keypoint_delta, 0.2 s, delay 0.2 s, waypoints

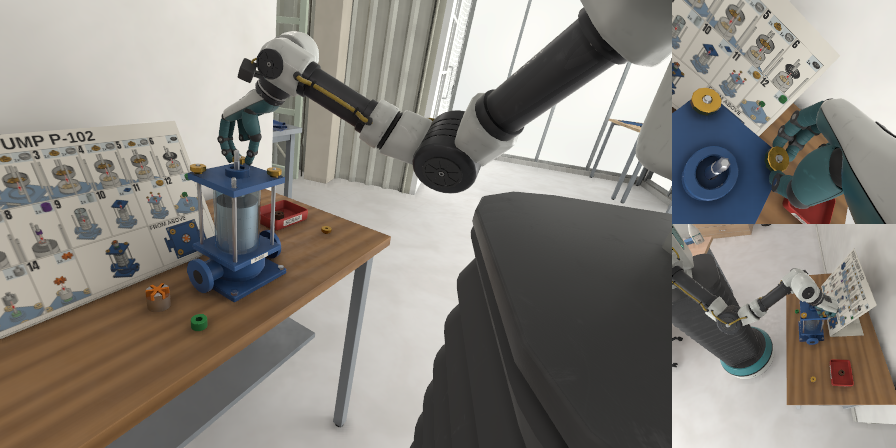R -169 206 726, 1 100 -1, -89 1 46, 18, tips 13 32 123, 24 68 125, 6 63 124, -9 40 60, -21 40 54. Base. Camera 435, 4 42 91, 99 -10 0

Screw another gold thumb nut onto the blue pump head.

R499498498479501502516500501t506520494i499494499m500492498r500500499l500501498 B500500500
